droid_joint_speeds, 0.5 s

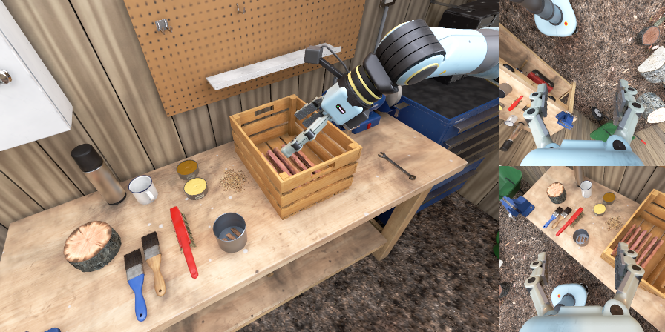R joints 19 88 136 -108 73 55, 438 -369 441, 68 4 -73, -6 -99 -11, 104. L joints 15 145 131 -35 71 -157, 268 330 499, 0 0 -100, 0 100 0, 104. Torso joints 604. Camera 360 35 771, 29 -64 -71, -94 -33 -9

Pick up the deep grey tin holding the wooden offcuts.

[-0.35, -1.01, -0.23, -0.63, -0.10, -0.88, 0.00, -0.01, 0.01, 0.00, 0.00, -0.01, 0.00, 0.00, 0.001]
